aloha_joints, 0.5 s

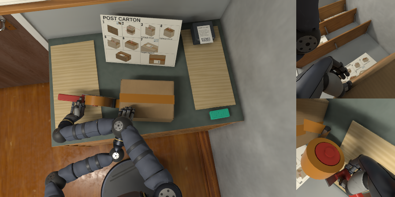R joints 78 -4 -103 67 34 -97 -78, 649 -32 922, 86 -51 1, -8 -17 -98, 13, tips 24 38 122, 21 70 126, 3 62 126, -12 58 121, -27 58 109. L joints 49 2 -91 98 -50 -54 93, 458 -251 962, 66 -59 -47, -35 31 -88, 12, tips 17 -35 123, 21 -62 125, 4 -62 125, -12 -63 122, -28 -65 109. Torso joints 673. Base. Camera 263 -237 2034, 20 -11 -97, -45 -89 0
[0.859, 0.035, -1.597, 1.719, -0.865, -0.946, 1.617, 0.13, 0.017, -0.035, 0.123, 0.021, -0.062, 0.125, 0.004, -0.062, 0.125, -0.012, -0.063, 0.122, -0.028, -0.065, 0.109, 1.369, -0.070, -1.794, 1.162, 0.590, -1.697, -1.366, 0.14, 0.024, 0.038, 0.122, 0.021, 0.070, 0.126, 0.003, 0.062, 0.126, -0.012, 0.058, 0.121, -0.027, 0.058, 0.109, 0.673, 0.000, 0.000, 0.000]

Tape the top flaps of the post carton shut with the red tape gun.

[0.850, 0.040, -1.604, 1.703, -0.890, -0.939, 1.639, 0.34, 0.012, -0.014, 0.125, 0.021, -0.062, 0.126, 0.004, -0.062, 0.125, -0.012, -0.063, 0.122, -0.028, -0.065, 0.109, 1.486, 0.014, -1.638, 1.329, 0.608, -1.718, -1.296, 0.00, 0.009, 0.057, 0.113, 0.021, 0.048, 0.120, 0.004, 0.051, 0.121, -0.012, 0.055, 0.121, -0.028, 0.059, 0.109, 0.672, 0.000, 0.000, 0.001]
